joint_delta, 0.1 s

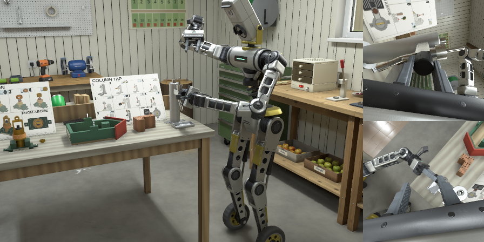R joints 113 56 -67 124 -73 78 29, 367 -106 425, 45 50 -74, 75 -67 0, 52. L joints 39 22 -48 87 -55 51 -12, 445 -72 189, -6 -100 0, -41 2 91, 34. Torso joints 476. Base. Camera 1347 1675 580, -44 -86 -27, -89 46 -1

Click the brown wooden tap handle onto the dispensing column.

R499500500500500500499500 L477477542497455523251490 B500500500
